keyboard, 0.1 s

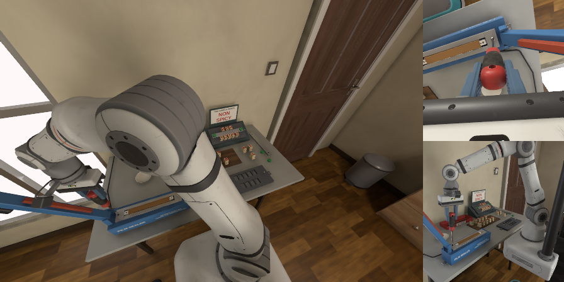R -398 468 234, -1 100 0, -99 -1 -12, 31. Base. Camera 724, 0 67 74, 100 0 0

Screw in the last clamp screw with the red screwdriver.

> w1 e13 x31
